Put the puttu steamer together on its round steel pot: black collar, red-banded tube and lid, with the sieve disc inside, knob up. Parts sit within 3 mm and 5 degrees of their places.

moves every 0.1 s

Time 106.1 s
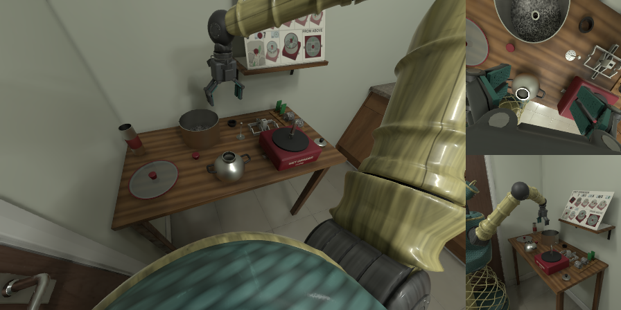C547 R491575399499600501590500544112e592487341

hold
R501504503
R502509508501501500474
R505519518503503501500
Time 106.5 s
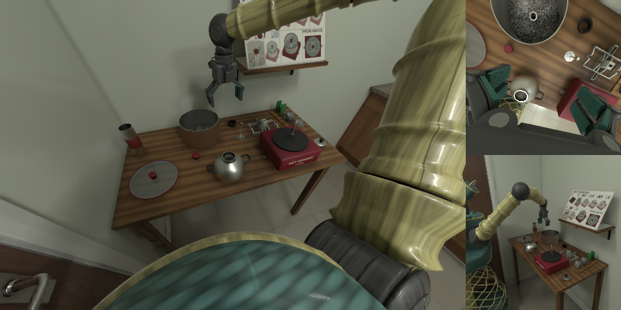C547 R492578402499600502591500543109e592488342

R508528527506506502500
R510534532508509503500e502510509
R510537535511511504500e501510509
R510537535513513504500e496505507
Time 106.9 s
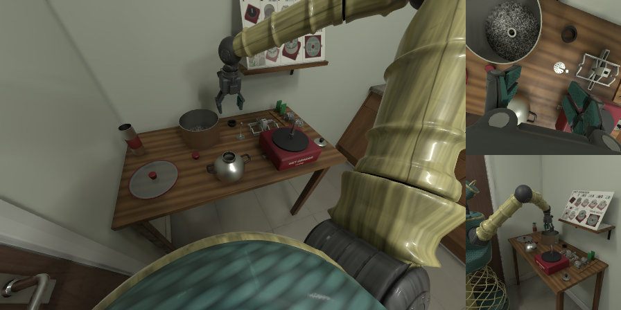C547 R496593416496599515596500529086e591492345

R510535534513513503500e489501506
R509534534513514503500e483498506
R509533535514514502500e476497507
R509535536514513501500
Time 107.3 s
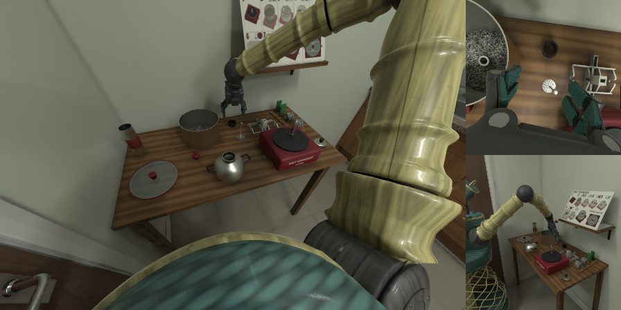C547 R501609432498594534600500508086e584492349

R507537537513513501500
R503536536512513500500e453503516
R499537536511512499500e450510520
R493534531508509500500
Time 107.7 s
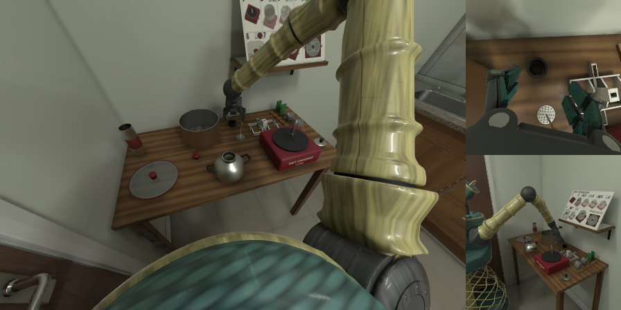C547 R502625448505588548600500490086e566494356

R488528524506506500500
R488519517
R490512510
R494506505501500500500
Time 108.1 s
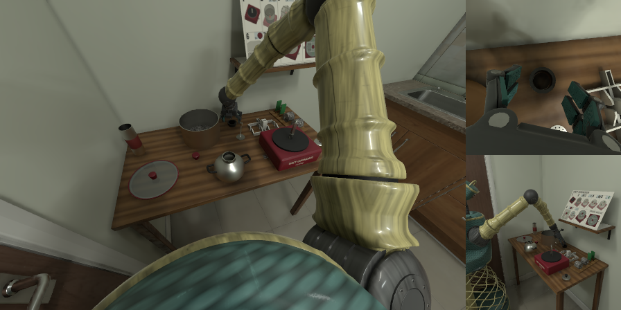C547 R498633454507586551599500486086e553500362

R498502502
hold
hold
hold
R500500500
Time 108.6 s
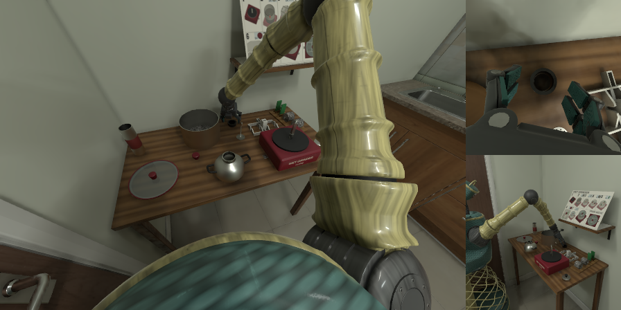C547 R497633455507586551599500486086e552501363

R501505502
R502510504e500509506
R501514505
R501515505
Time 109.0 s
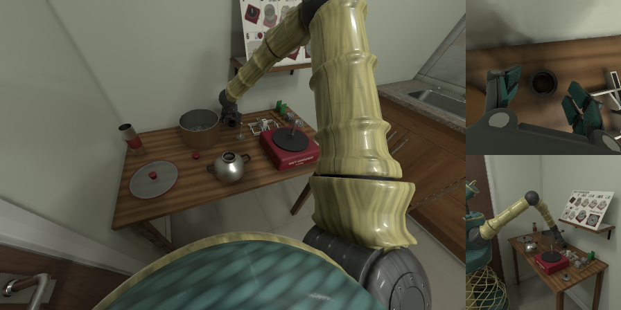C547 R498636456507586551599500486086e552504365

R500511504
R500506503
R500503501
hold
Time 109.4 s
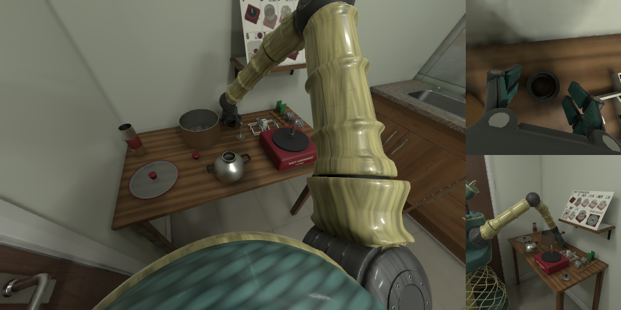C547 R498641458507586551599500486086e550506366

hold
R500499499500500500460
hold
hold
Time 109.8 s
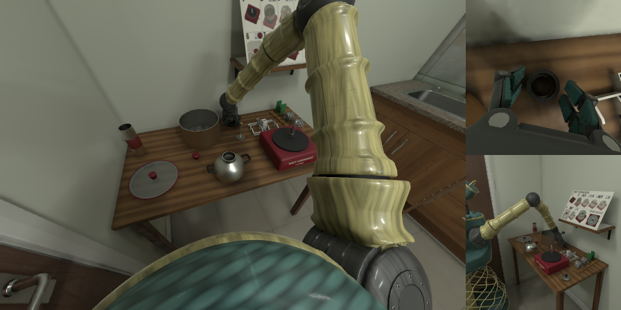C547 R498641458507586551599500486063e550506366

hold
R499500500
hold
hold
R500495500
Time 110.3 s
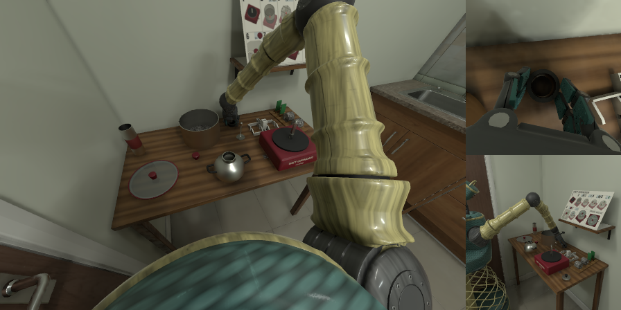C547 R498641458507586551599500486058e550506366

R500488499500501500500
R500475494e510487491
R500464489500502500500e513479485
R501457480500505500500e511472479
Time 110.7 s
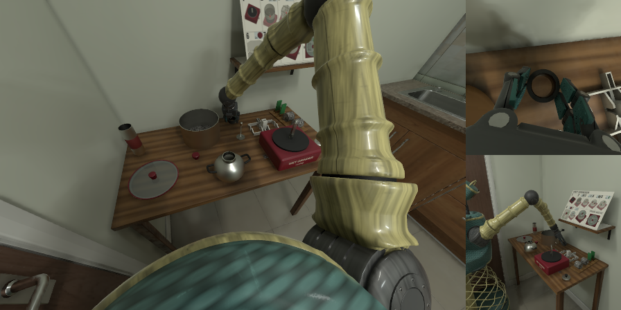C547 R498631455508586551599500485058e554500362

R499458471500506500500e507468475
R497462464500507499500e503467473
R497467458499508499500e500468473
R497474454499509500500e497470472
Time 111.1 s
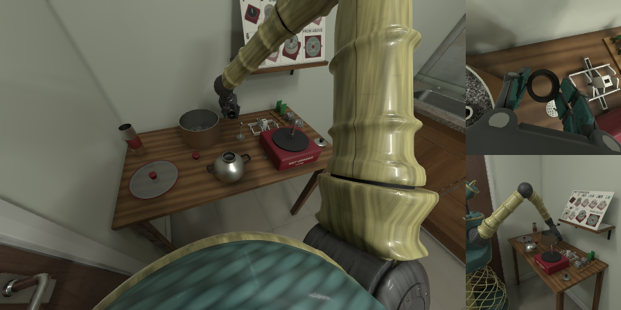C547 R497615440513586550597500475058e556486350

R496479451499509500500e494473472
R496485449500508499500e493475473
R497489448500508499500e491477474
R498492446499508500500e490479475
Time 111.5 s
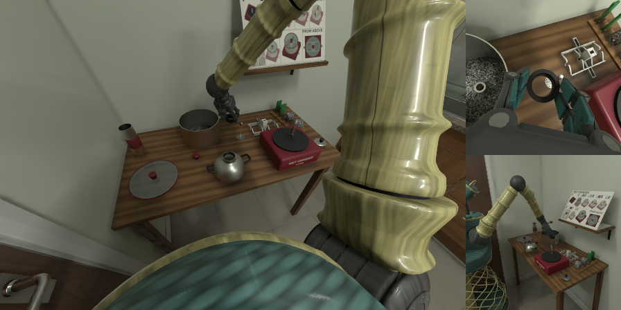C547 R496607419519585549593501463058e553474338

R498494446499508500500e490480475
R498496446499508499500e489483476
R497497446499508499500e489484476
R498498447499507500500e489485477
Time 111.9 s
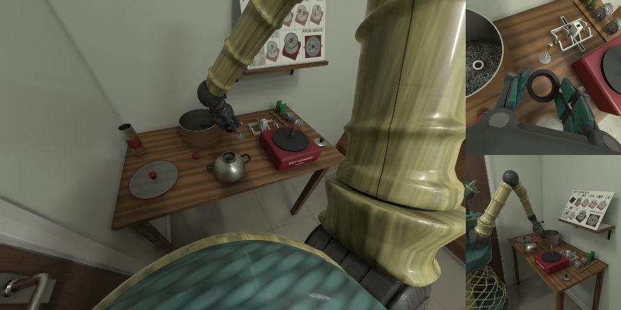C547 R495605395524585546588500452058e548466327

R498500446499506500500e489485477
R498501447500505500500e488487478
R498501450500505500500e488489479
R499502456499504499500e489491482
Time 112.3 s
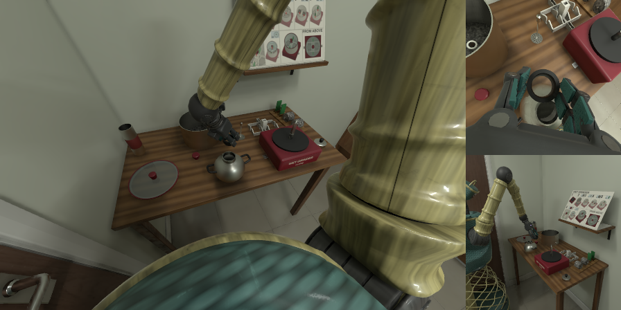C547 R495605372528585544584501446058e543460316

R499503465e492494487
R499503476499501500500
R499502485
R499501492
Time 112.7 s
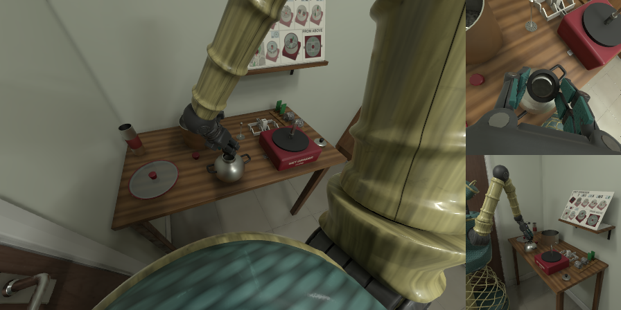C547 R494606361529585543583500444058e540457311

hold
hold
R500500500
hold
hold
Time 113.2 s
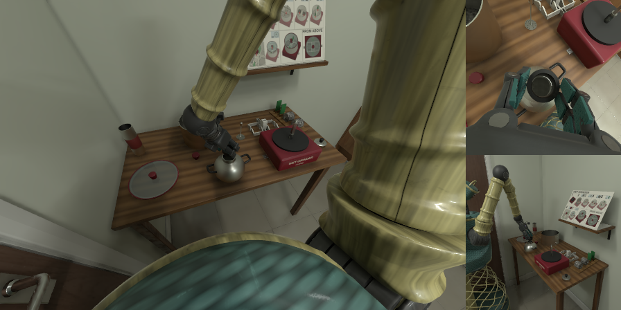C547 R494606360529586543583500444058e539457311

hold
R500501500
R500503500
R499504499
R499505499
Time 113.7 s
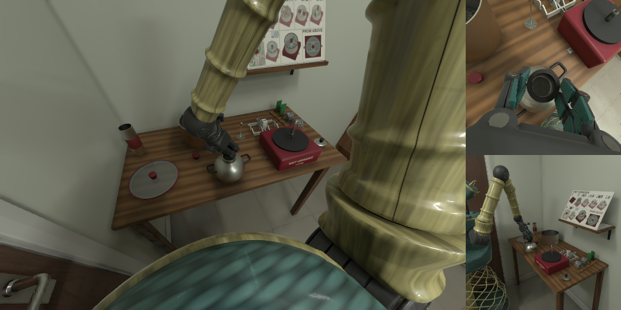C547 R494608360529586543583500444058e538458312

R500505500
R500505500
R500505500
R500505499e498503505
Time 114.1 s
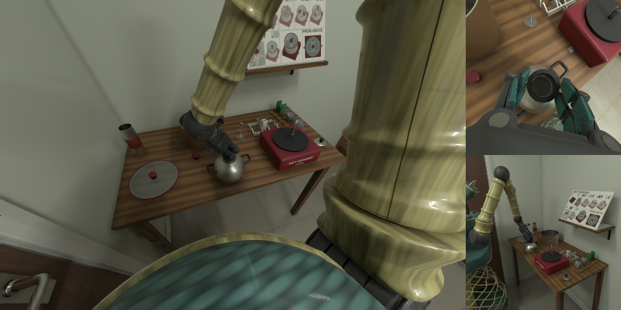C547 R494610360529586543583500444058e536458313

R500505499
R500505500
R499505500
R499504500
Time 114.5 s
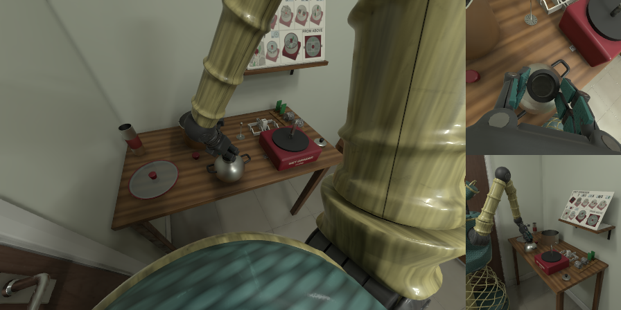C547 R494612360529586543583500444058e534459314

R500505500
R500505500
R500505500
R500504500
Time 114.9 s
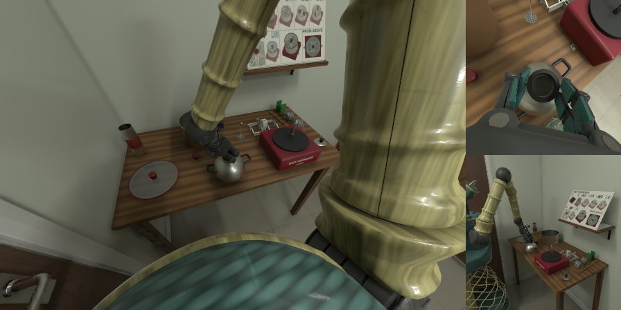C547 R494615360529586543583500444058e532460315

R500505500
R500500500
hold
hold
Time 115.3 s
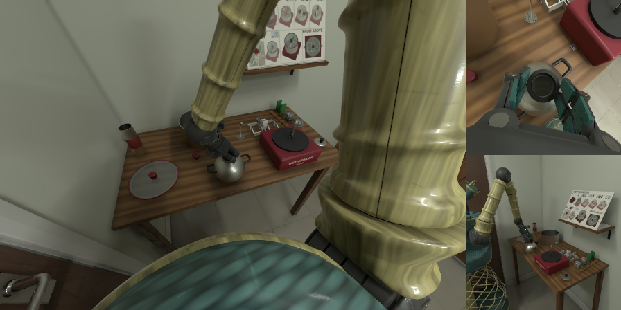C547 R494615360529586543583500444058e531460315

hold
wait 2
R500500500500500500514
hold
hold
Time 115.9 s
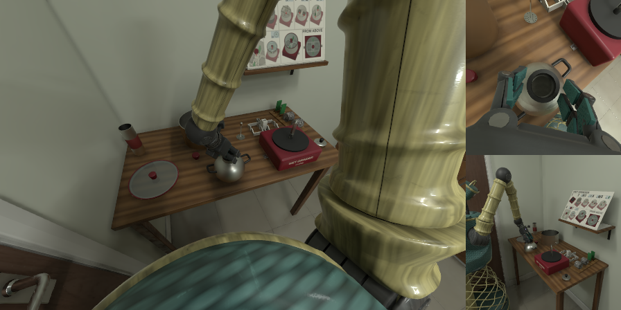C547 R494615360529586543583500444073e531460315

hold
hold
hold
R499491499
R496483500
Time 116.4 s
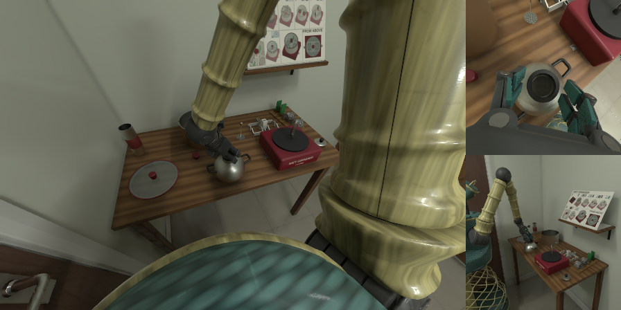C547 R494613360529586543583500444072e532460314

R482481505498500502500e517499501
R465483511495500503500e514506514
R455488514493500504500e505510521
R450491515493500505514e498513524
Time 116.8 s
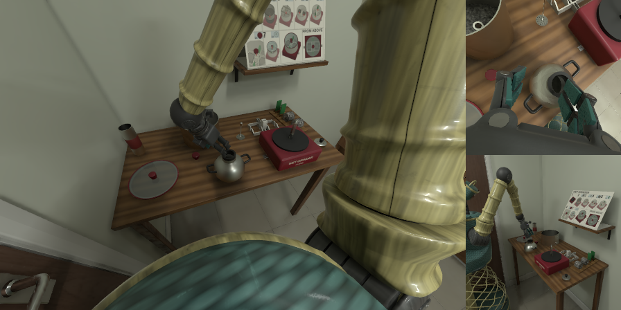C547 R481606364525589537583500444072e537461318

R449492514494500505500e494516525
R449493515494500505500e491518526
R450494516493500505500e488518526
R449495515493500505500e486520526
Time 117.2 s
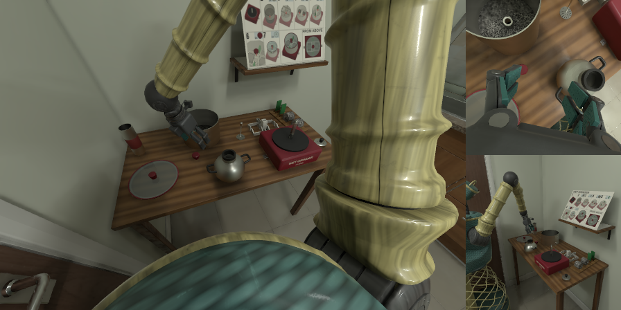C547 R462603370520593529583500444086e533468329

R448495515494500505500e484521525
R449495515494500505500e482522523
R449495515494499505500e481522522
R449495515494499505500e479523521
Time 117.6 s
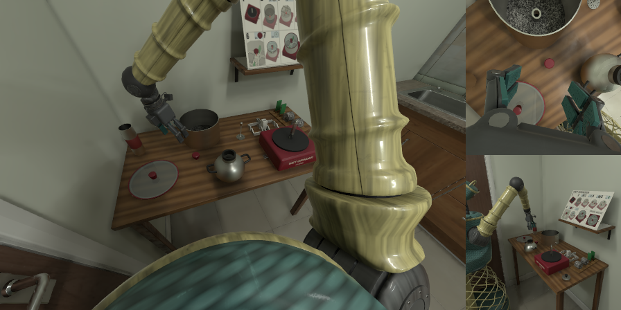C547 R436600377513597518583499444086e525478340

R449495515494500505500e476524519
R448496515495500505500e474525518
R449497515495500504500e472526516
R449497515495500504500e470527514
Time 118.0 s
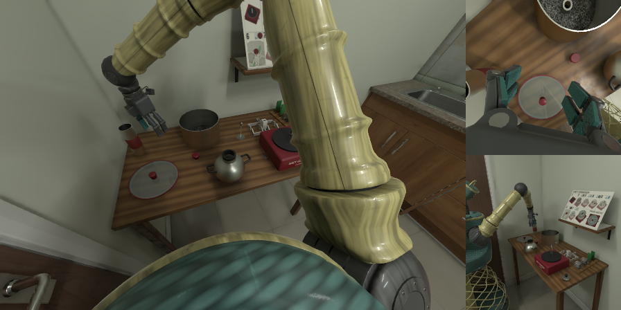C547 R417598383508599510583499444086e514489348

R448497515496500504500e468528512
R449497515496500504500e466529509
R450498514497500504500e464530506
R451499514498500503500e463531504
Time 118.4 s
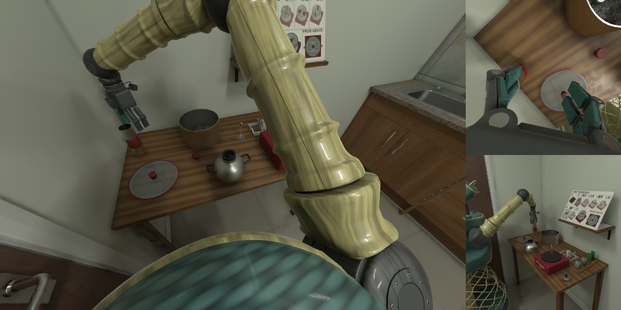C547 R392596390502600502583499444086e498502352

R458499513498500502500
R467500510
R477500506
R485500503501500501500
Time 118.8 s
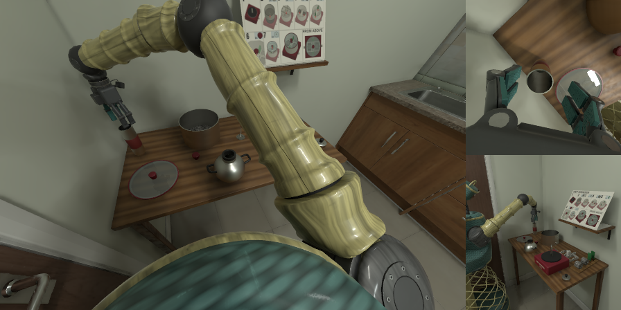C547 R377596395501600499583499444086e485512351

R493499502
R498500501
hold
hold
hold
